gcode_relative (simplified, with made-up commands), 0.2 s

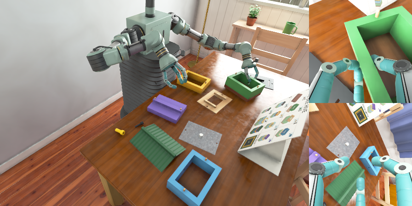R 504 -326 278, 76 -7 -64, 28 -87 42, 50, tips 0 -33 146, 28 17 146, -28 17 146. L 721 300 66, 60 -44 -67, -28 -90 35, 17, tips 0 28 146, 9 -6 141, -7 -9 142. Base. Camera 865 -974 807, -46 58 -68, 77 64 3

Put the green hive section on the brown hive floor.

T1 G91 G1 X0.0 Y0.0 Z0.0 A0.0 B0.0 C0.0 S50.1
T2 G91 G1 X0.6 Y1.7 Z0.2 A0.0 B0.0 C0.0 S22.9
T2 M100 (thumb) 0.0 2.8 0.3
T2 M100 (index) 2.4 -2.5 1.0
T2 M100 (middle) -2.3 -2.3 0.6
